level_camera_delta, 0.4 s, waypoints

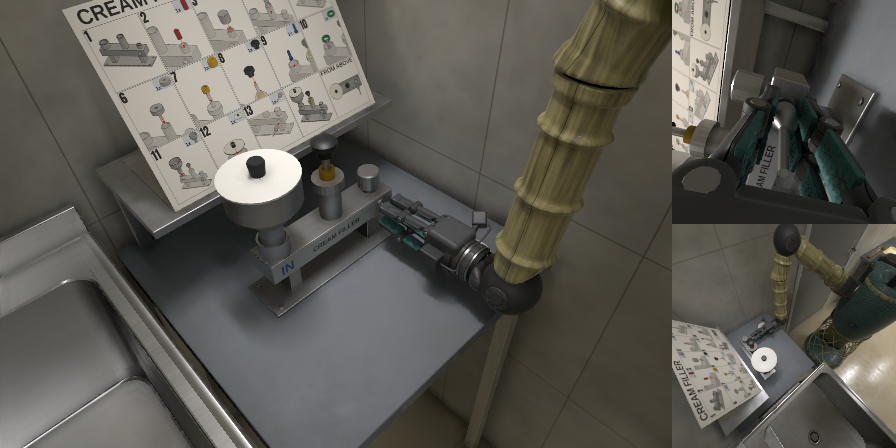R 64 586 635, -68 0 74, -1 100 0, 20. Camera 666, -5 69 72, 100 7 0

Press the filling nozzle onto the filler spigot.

R496500504500500500492
